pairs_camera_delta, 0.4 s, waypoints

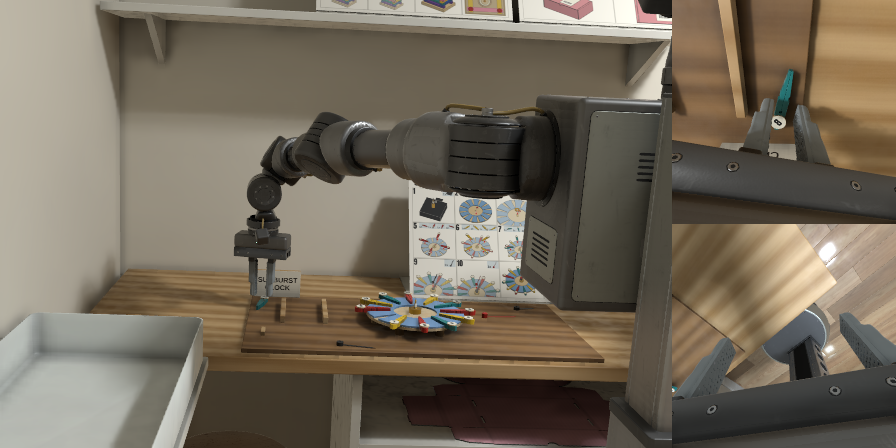R 718 -3 1434, -5 98 18, 89 12 -43, 110. L -157 138 1622, -5 98 19, -99 -7 15, 22. Camera 488, 5 -98 -19

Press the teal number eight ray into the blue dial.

R: position x=+0 y=+0 z=+0 rotation rx=+0.1 ry=-0.7 rz=-0.3 | L: position x=+1 y=+10 z=+3 rotation rx=+0.0 ry=+0.2 rz=+0.1
